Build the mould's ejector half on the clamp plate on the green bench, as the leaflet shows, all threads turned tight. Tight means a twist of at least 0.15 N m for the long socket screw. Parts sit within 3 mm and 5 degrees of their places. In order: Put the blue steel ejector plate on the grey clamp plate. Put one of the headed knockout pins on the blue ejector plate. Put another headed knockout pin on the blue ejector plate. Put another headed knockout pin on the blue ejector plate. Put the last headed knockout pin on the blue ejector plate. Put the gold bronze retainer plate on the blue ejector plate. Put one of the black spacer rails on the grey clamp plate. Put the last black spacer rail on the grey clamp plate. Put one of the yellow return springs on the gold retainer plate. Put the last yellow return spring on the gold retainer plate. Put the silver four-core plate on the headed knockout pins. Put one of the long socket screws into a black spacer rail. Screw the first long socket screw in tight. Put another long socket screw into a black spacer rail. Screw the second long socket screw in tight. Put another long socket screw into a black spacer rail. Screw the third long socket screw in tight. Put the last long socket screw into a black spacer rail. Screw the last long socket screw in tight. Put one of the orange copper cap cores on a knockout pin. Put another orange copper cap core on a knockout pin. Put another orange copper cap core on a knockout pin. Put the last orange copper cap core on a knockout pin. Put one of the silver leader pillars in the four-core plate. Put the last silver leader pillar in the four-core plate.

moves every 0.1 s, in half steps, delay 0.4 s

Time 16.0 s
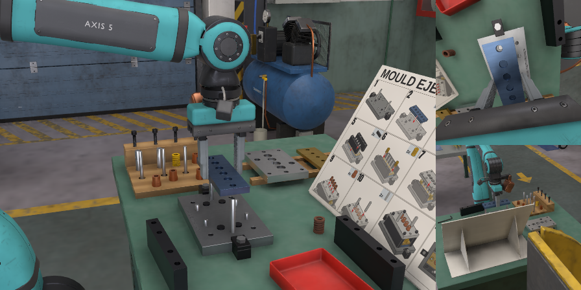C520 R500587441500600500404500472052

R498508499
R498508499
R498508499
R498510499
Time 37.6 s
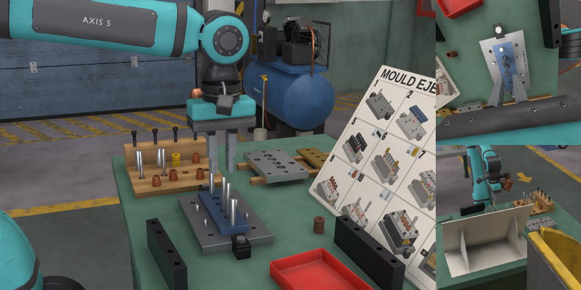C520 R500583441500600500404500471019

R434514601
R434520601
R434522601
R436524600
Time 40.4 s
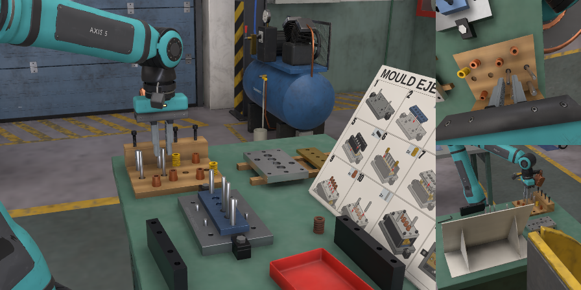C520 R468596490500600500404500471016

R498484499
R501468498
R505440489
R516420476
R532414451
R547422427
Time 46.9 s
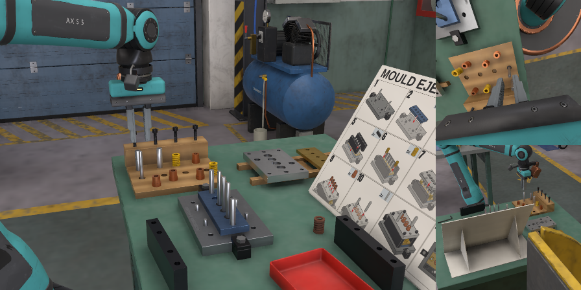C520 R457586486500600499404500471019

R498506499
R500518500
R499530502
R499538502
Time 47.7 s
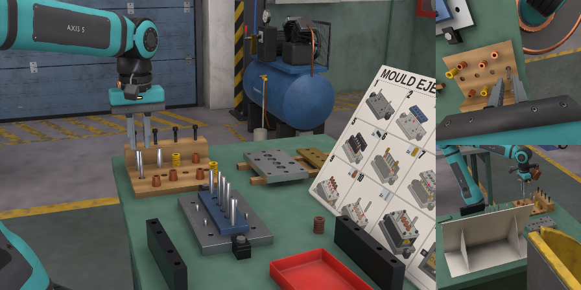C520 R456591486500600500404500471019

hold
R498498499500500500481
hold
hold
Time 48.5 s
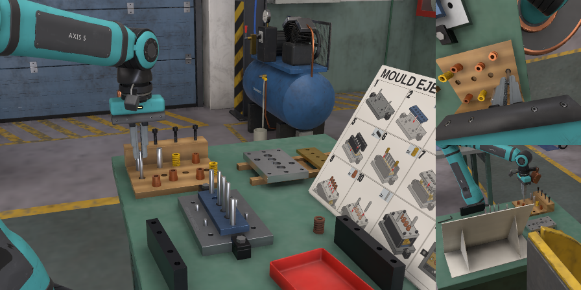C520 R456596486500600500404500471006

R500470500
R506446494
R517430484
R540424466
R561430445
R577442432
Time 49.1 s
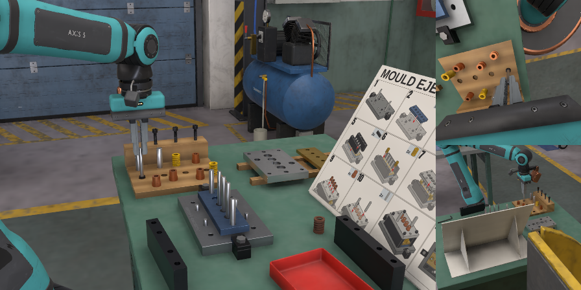C520 R456594486500600500404500471006

R586450424
R588458422
R591460421
R591464419
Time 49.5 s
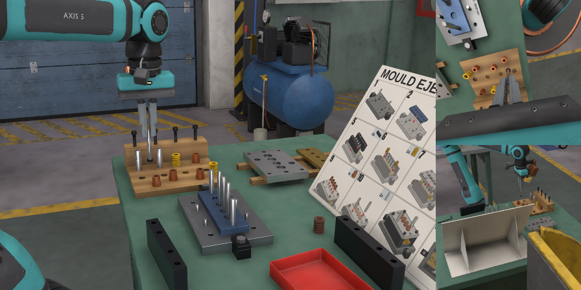C520 R462582481499600501404499471006

R591468419
R588484424
R579502432
R559534449
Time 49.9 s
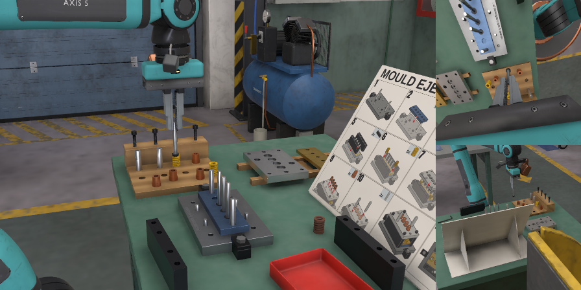C520 R479573466499600501404500471006

R537560467
R515574484
R504572495
R499556498
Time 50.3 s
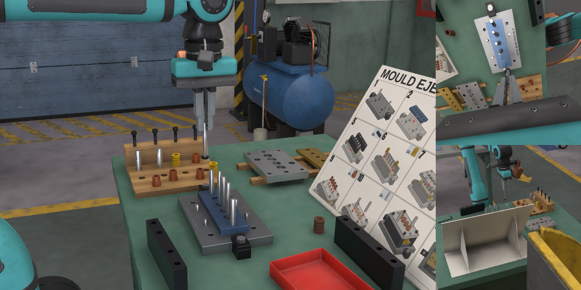C520 R494570453499600501404500471006

R498538499
hold
hold
hold
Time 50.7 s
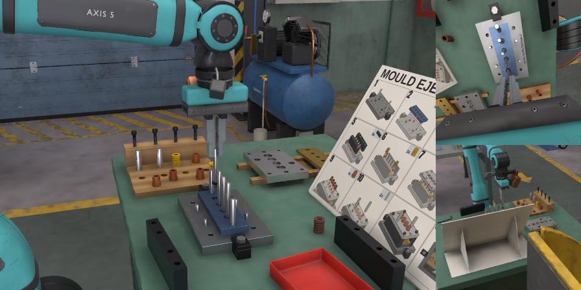C520 R497583451500600500404500471006

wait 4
R498502499
R498504499
R498508499
R500510500
R500512500
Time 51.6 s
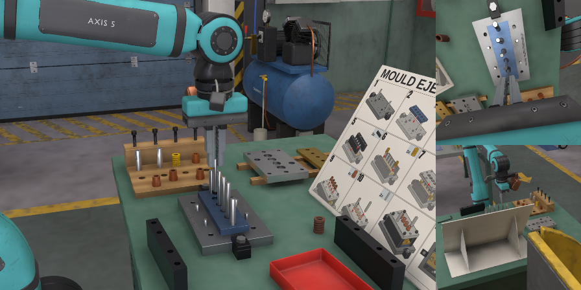C520 R497586451500600500404500471006

R500512500
R498512499
R498510499
hold
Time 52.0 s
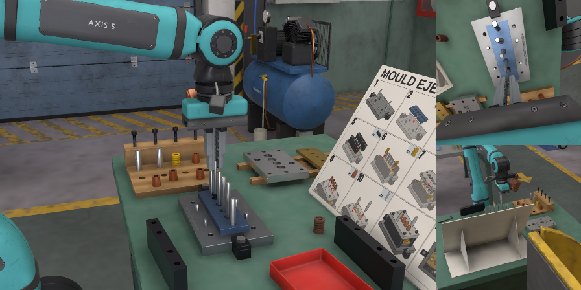C520 R497588450500600500404500471006

hold
R498500499500500500513
R498498499
hold
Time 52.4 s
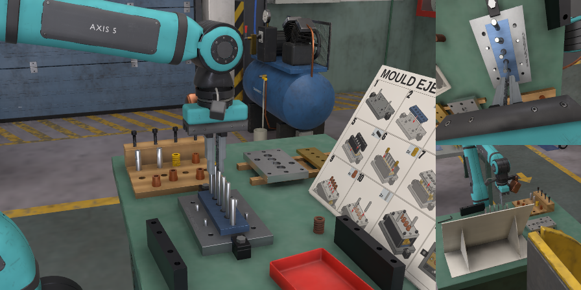C520 R498590451500600500404500471006

hold
hold
hold
R499484502500500500540
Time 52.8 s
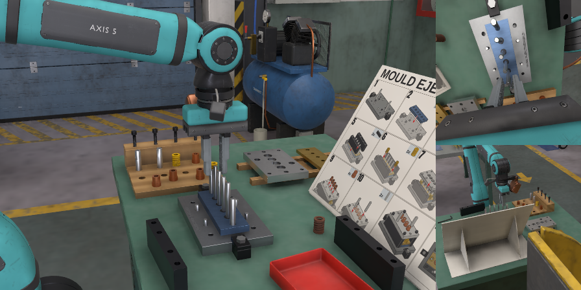C520 R497590451500600500404500471019

R505468506500500500540
R524450524500500500540
R545442543500500500540
R570454567500500500540
R586474581
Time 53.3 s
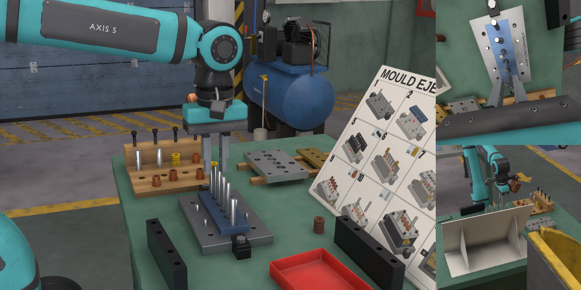C520 R498589451500600500404500471019

R594498589
R598512590
R596520590
R594524589
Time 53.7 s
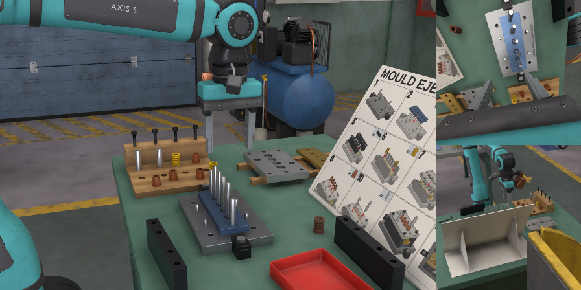C520 R504581457500600500404500471068

R594524591
R594526589
R594526589
R594526589
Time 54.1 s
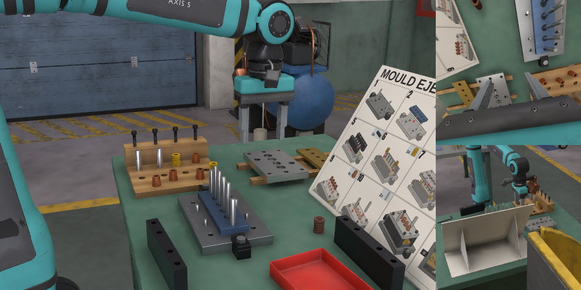C520 R524582475499600499404499471067

R593524587
R590526583
R578528574
R562530558
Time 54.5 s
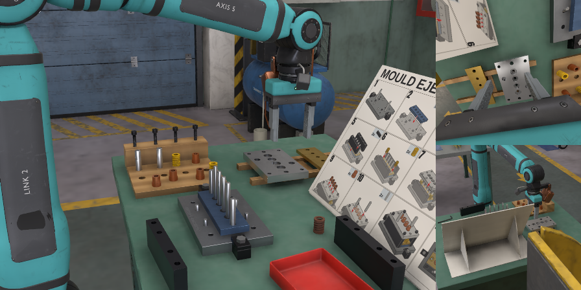C520 R540587491499600499404499471067

R539526537
R520522517
R507514506
hold
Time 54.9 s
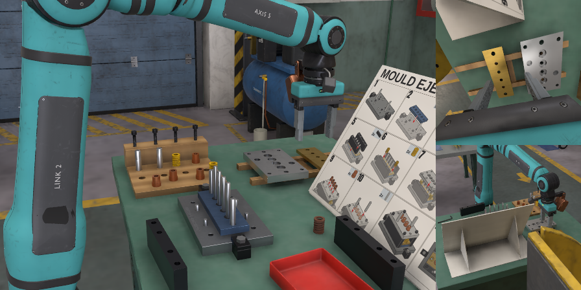C520 R554592504499600499404499471067

hold
hold
hold
hold
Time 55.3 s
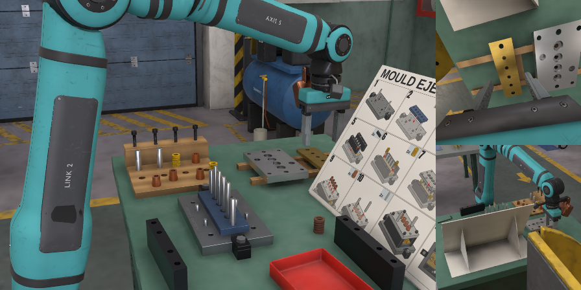C520 R560596509500600500404500471067

R499496496
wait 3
R499510498
R499524498
R499542498
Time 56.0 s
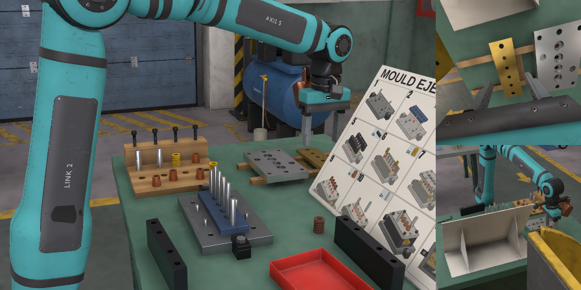C520 R560596509500600500404500471067

R498552499
R500546500
R498534499
R499516498
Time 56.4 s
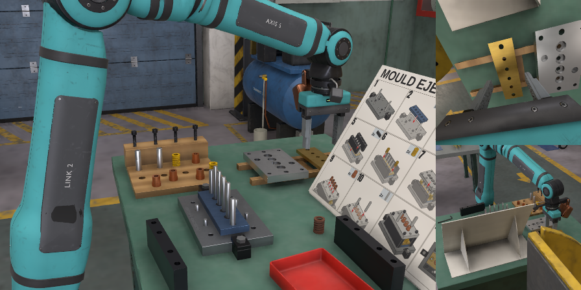C520 R560599509500600500404500471067

hold
hold
R499498498500500500460
R501498498500500500460
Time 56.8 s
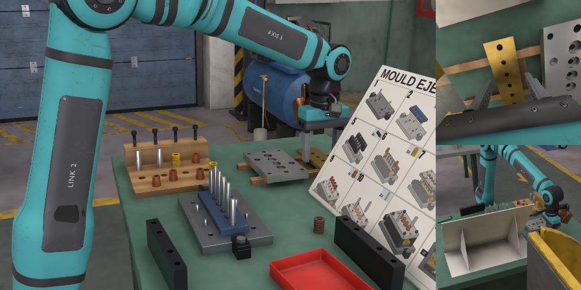C520 R560607509500600500404500471067

R500498500500500500460
R500496500501500498490
R498496499500500500490
R499498498500500500490
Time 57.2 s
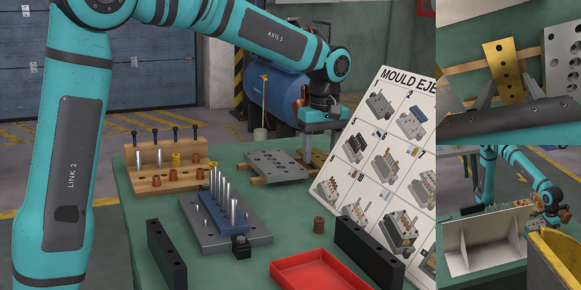C520 R560607509500600500404500471052

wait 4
R499484498
R499470498
R491448495
R478434491
R450432479
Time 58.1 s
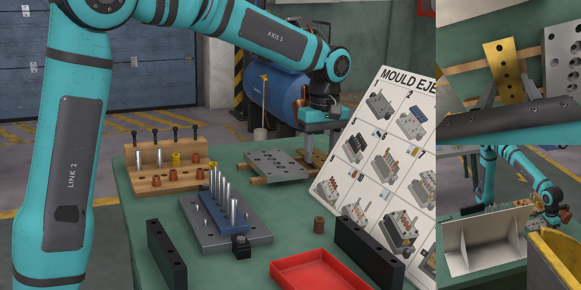C520 R560607509500600500404500471052

R421440465
R399454453
R393464447
R396470435
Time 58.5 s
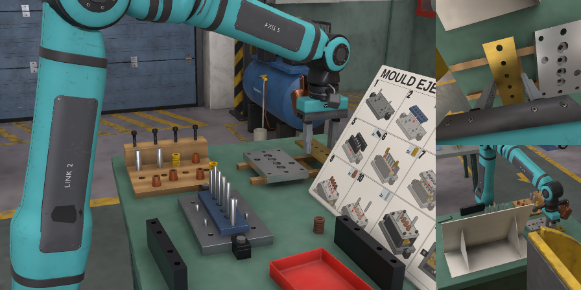C520 R558600508500600500404500471052

R404472425
R412472412
R418470406
R423470401
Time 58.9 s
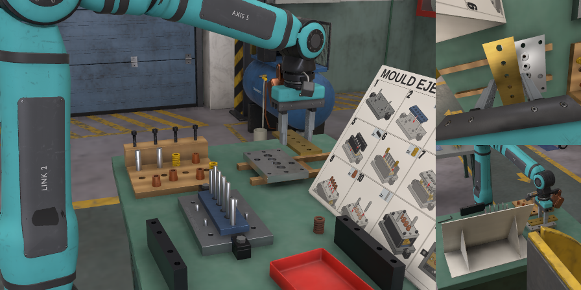C520 R541593500500600500404500471052

R429470397500500500500
R434472394
R437472391
R439472391
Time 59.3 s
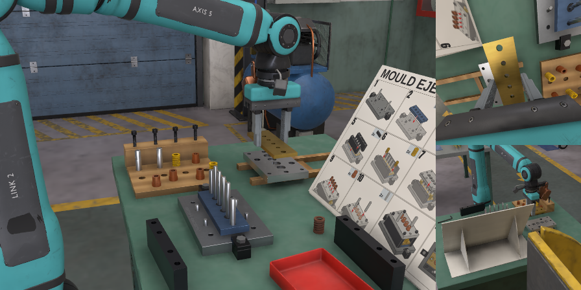C520 R526588485500600500404500471052

R442472390
R443474393
R446478398
R452486412
